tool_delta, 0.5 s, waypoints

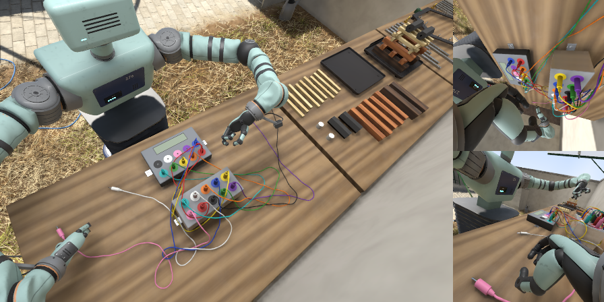R -349 719 72, -34 86 39, 69 -5 72, 11, tips 14 23 90, 14 56 91, 5 37 63. L 85 553 309, -37 10 -92, 64 -69 -33, 11, tips 14 -23 90, 14 -56 91, 6 -37 62. Base. Camera 1584, 12 88 46, 99 -14 0

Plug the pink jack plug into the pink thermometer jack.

R495454512503510507501t500500500i500500500m500501498 L500500500500500500499t499501500i499500500m500500500 B500500501
